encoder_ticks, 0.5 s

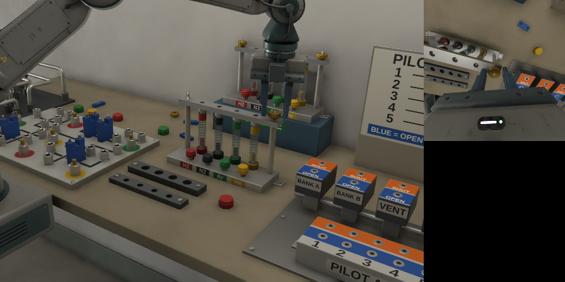R joints 36 45 -16 59 11 77 -71, 525 -442 1022, 0 0 -100, 37 -93 0, 36. Torso joints 490. Base. Camera -357 -849 1369, 77 49 -40, 55 -83 3
2457,2558,1870,2719,2177,2929,1239,36,490,0,0,2048

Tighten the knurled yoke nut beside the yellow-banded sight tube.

2537,2549,2032,2720,2061,2924,556,36,490,0,0,2048
